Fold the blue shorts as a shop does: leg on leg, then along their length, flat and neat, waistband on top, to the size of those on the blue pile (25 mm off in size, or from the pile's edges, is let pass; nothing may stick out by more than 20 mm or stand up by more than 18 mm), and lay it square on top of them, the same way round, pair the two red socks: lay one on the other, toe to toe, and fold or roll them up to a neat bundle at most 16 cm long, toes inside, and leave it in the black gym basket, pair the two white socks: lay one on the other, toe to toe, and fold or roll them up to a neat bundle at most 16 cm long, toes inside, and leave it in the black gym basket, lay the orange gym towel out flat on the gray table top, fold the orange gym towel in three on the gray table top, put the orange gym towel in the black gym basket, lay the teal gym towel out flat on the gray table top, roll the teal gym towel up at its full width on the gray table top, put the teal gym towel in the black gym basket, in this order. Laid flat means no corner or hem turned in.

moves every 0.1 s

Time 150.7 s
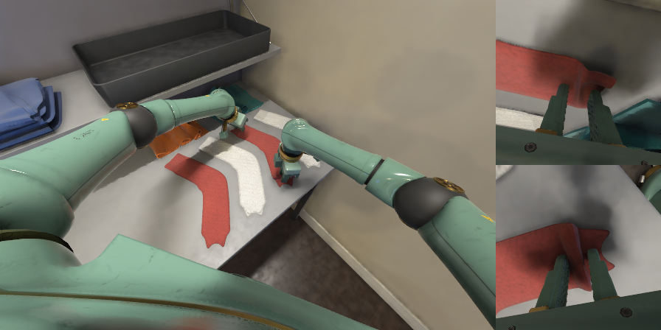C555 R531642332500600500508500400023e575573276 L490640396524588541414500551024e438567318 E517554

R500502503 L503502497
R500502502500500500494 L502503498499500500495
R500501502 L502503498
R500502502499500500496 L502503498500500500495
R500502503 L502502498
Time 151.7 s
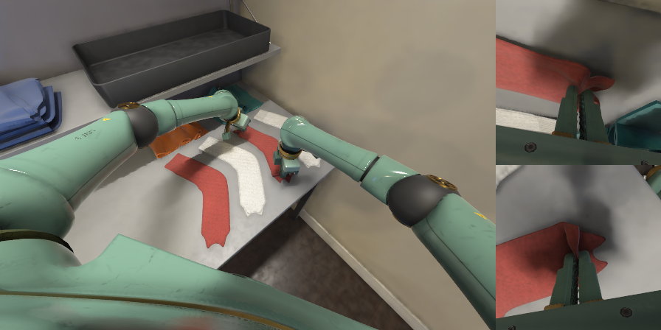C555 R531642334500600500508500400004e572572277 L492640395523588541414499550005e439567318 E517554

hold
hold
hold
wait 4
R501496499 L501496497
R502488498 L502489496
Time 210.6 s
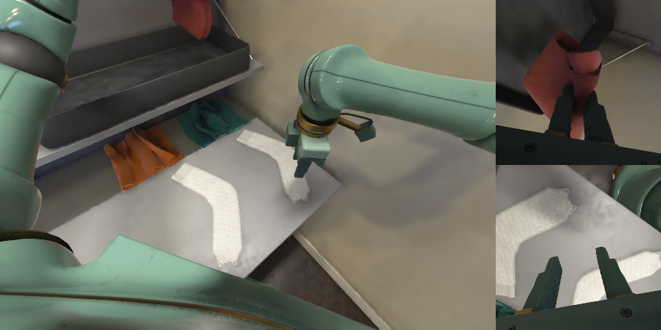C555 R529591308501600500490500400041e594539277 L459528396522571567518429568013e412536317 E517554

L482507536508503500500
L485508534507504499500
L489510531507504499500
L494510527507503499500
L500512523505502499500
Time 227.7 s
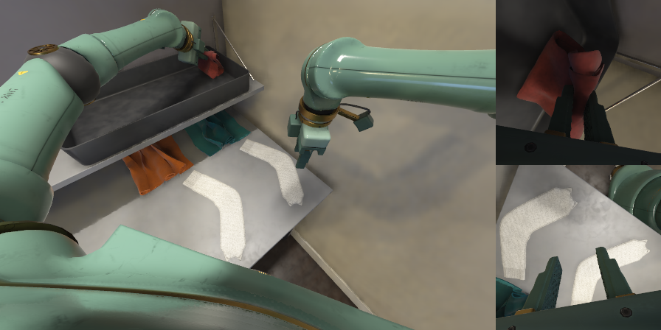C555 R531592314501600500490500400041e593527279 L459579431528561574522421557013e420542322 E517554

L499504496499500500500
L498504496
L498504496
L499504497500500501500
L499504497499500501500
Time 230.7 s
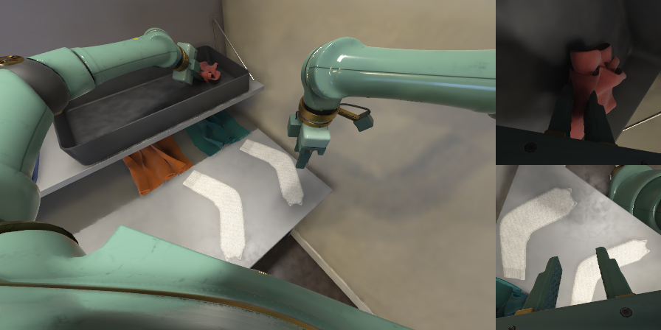C555 R531592314501600500490500400041e593527279 L453591417525569567524428565013e406544316 E517554

L498502495499500500500
L498502495
L498502494499500501500
L498502494
L499501495499501500500
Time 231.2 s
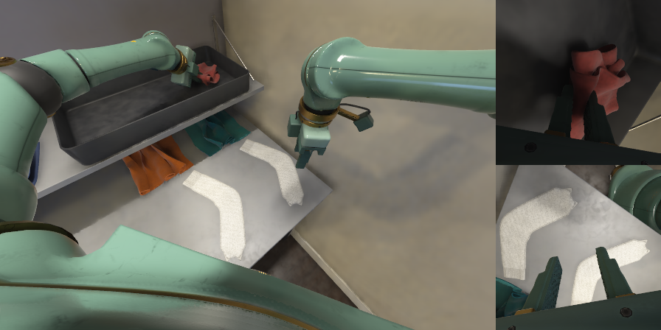C555 R531592314501600500490500400041e593527279 L452592414525570567524429566013e404544315 E517554

hold
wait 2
L500500499
hold
L501501499
hold
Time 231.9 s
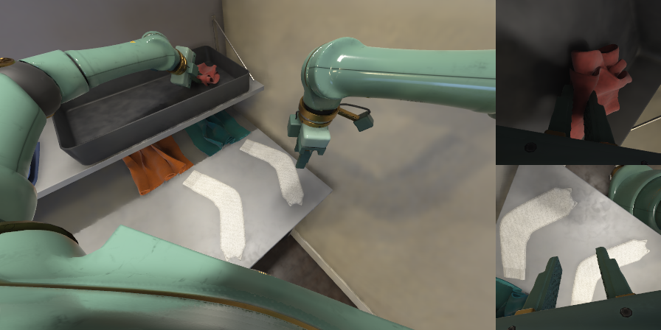C555 R531592314501600500490500400041e593527279 L453593414525571566525429566013e403544315 E517554

hold
hold
L501498501500500500511
L501496503500500500523
L502495504
L501495504
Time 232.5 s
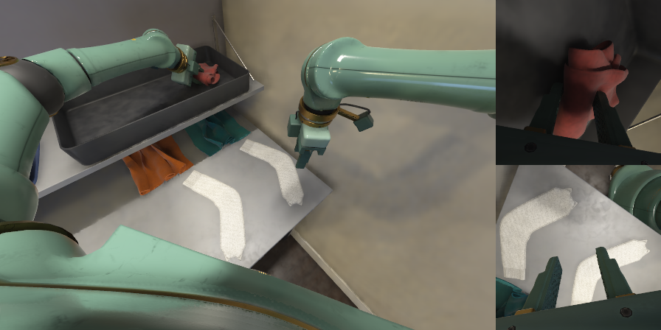C555 R531592314501600500490500400041e593527279 L453592415525571566525429566036e405544315 E517554

L501496502
L500497500
L499495496
L497493493
L496490491e490493495
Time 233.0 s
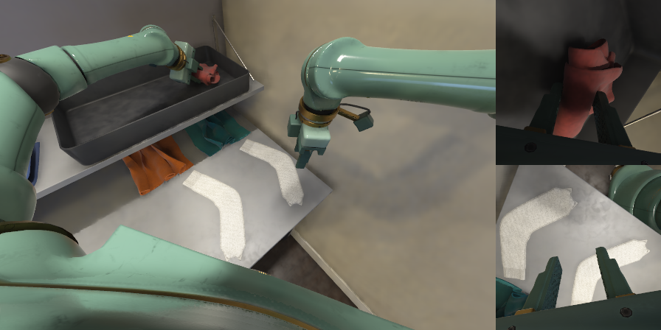C555 R531592314501600500490500400041e593527279 L452589414525571566525429566036e403543315 E517554

L496489490e489491494
L496489489
L497489490
L497489490
L496490490
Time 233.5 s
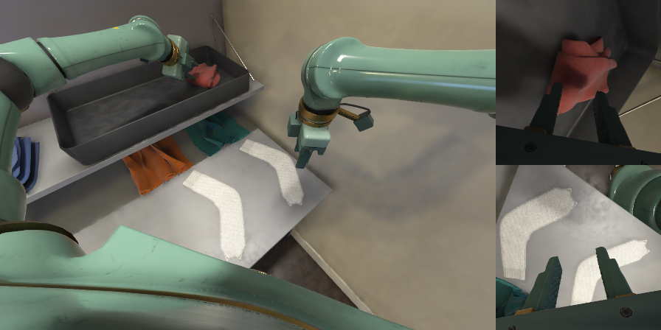C555 R531592314501600500490500400041e593527279 L450583408525571566524429566036e398539311 E517554

L498494494
L499497498
hold
hold
hold
hold
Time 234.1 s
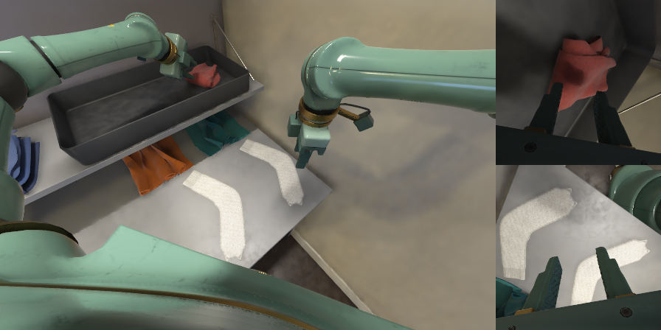C555 R531592314501600500490500400041e593527279 L450582407525571566525429566036e396539311 E517554

L500491496499500501497
L499483492497500502495
L498476490496500502500
L497473489496500502500
L497476489496500502500
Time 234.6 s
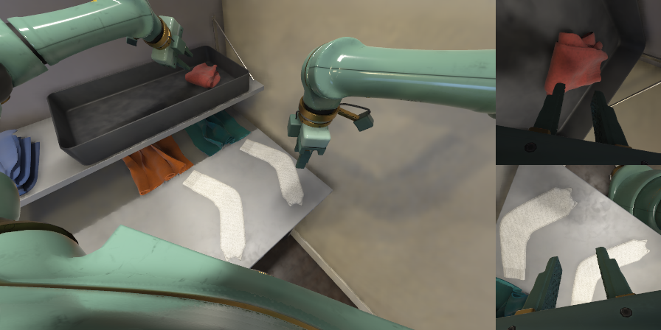C555 R531592314501600500490500400041e593527279 L449571403523575562527434570031e395534310 E517554

L498481491497500501500
L499489495
L500496498499500500500
L500499500
hold
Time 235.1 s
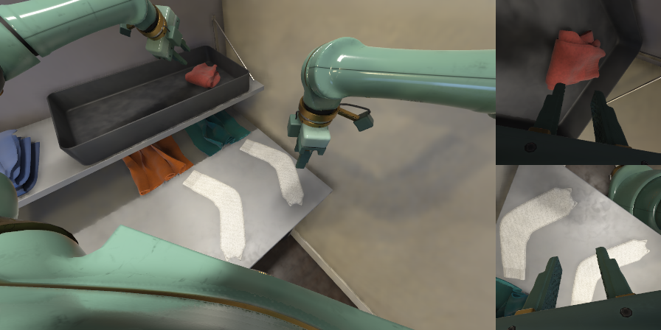C555 R531592314501600500490500400041e593527279 L448567401522577560527436572031e394532309 E517554

L501499499
L505497494498498499500
L510494489496495497500
L515493485495493496500
L517493482495492495500
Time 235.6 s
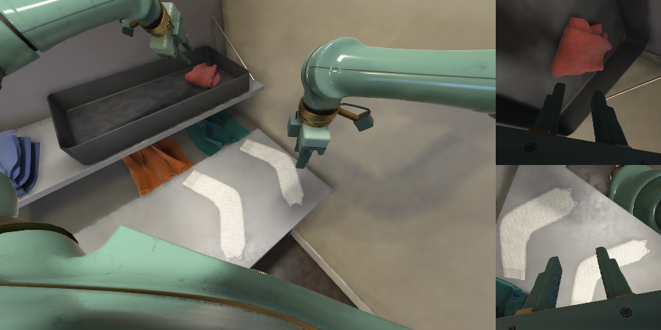C555 R531592314501600500490500400041e593527279 L454565396521579557518439577031e395531309 E517554

L519494480494491494500
Re500499500 L520495479493490494500e505489502
L521495479492490494500
L522496477491489493500
L522499476492488493500
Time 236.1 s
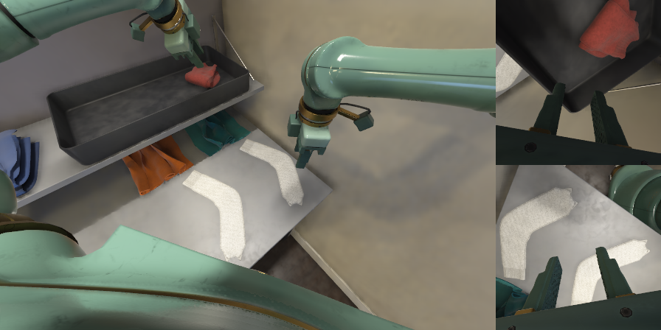C555 R531592314501600500490500400041e593527278 L465563384521584550494450586031e398526310 E517554

L522501476493487494503
L522502477493486494500
L522503477492486493505
L521505477492487494500
L519505478493487494500
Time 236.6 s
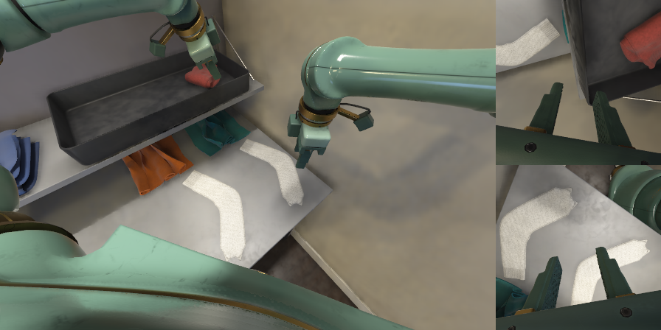C555 R531592314501600500490500400041e593527279 L477565372518588544466464587036e403522313 E517554

L517506480494488494500
L517508481494489495503
L515508483495490495500
L513508484495490495500
L511508486495492496500
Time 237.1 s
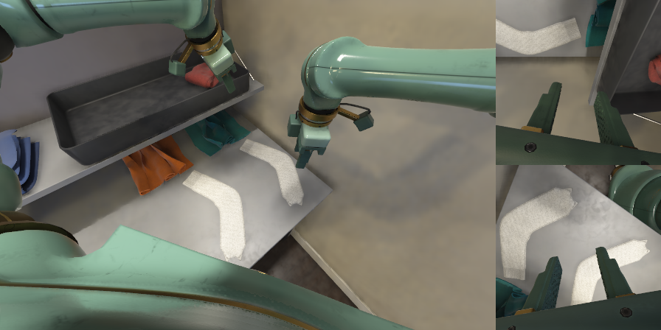C555 R531592314501600500490500400041e593527279 L485569362519590539446476581039e407521315 E517554

L509506489496494497500
L506504494
L502501498500499500500
hold
hold
hold
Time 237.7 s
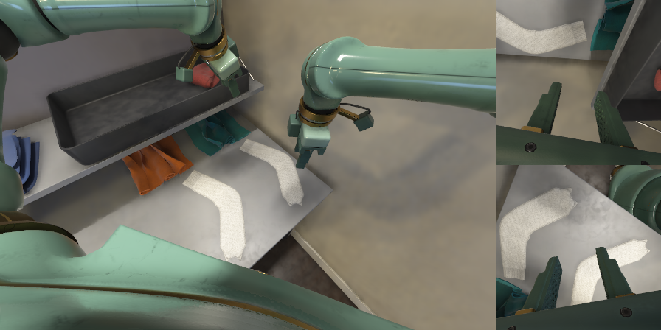C555 R531592314501600500490500400041e593527279 L487571360518591538442479578039e408520315 E517554

hold
hold
hold
L499499500
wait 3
B497497499
B490491497
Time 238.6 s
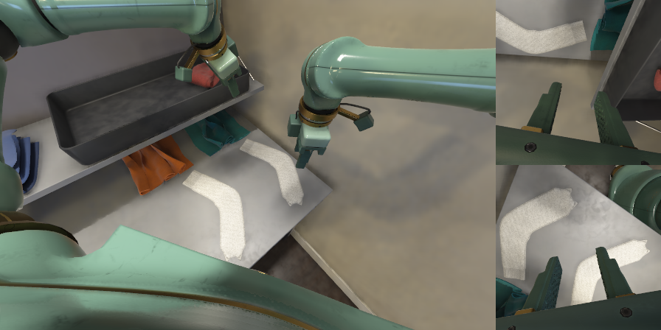C555 R531592314501600500490500400041e593527278 L487571361518591538442479579039e409520315 E517554

B482484494
B477480493
B479482494
B487488496
hold
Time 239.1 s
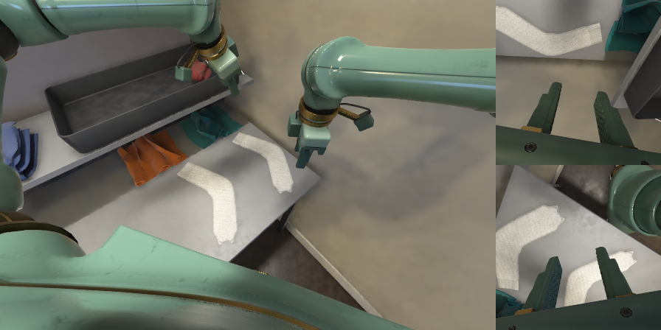C554 R531591315500600501490501400041e592527280 L486570361518591538442478578039e408520317 E517554

hold
hold
L501498497
hold
hold
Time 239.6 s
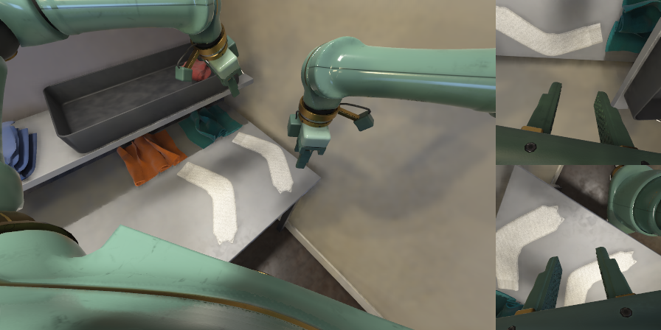C554 R531591314501600500490501400041e592527279 L487570361518591538442479578039e408520316 E517554

hold
hold
hold
hold
R500501500 L500501500
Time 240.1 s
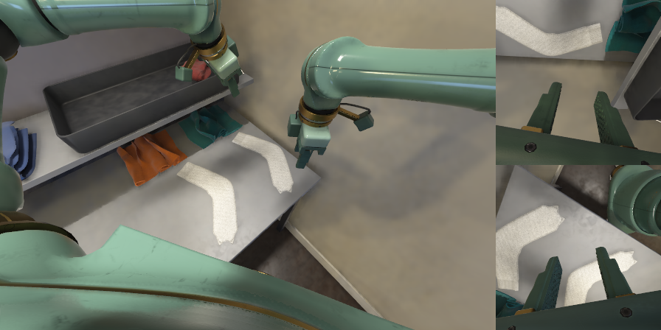C555 R531592314501600500490500400041e593527279 L487571361518591538442479579039e408520316 E517554

R500508500e500506501 L500508500e500513502
R500516500e501513503 L500516500e499526505
R500522500e501519504 L500523500e499532506
R500525501e501520504 L500526501500500500500e499532505
R500520499e501517504 L500521500e499525504
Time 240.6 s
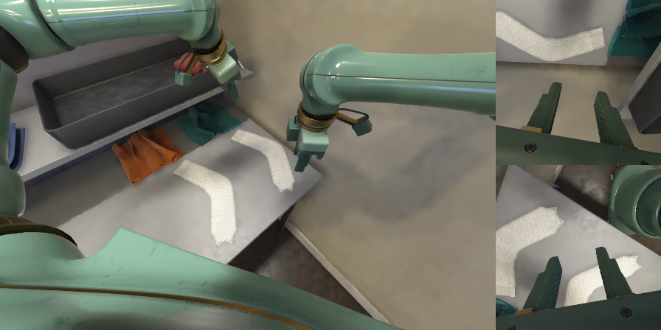C555 R531594313501600500490500400041e592527278 L486573359518591538442479579039e407526316 E517554

R500518499e502516504 L500518499e499523504
R500520499e502519504 L500519499e498527505
R500521500e502519505 L500520500e499528505
R500517500e502516504 L500518499e499525505
R500510499e502510503 L500510498e499520504
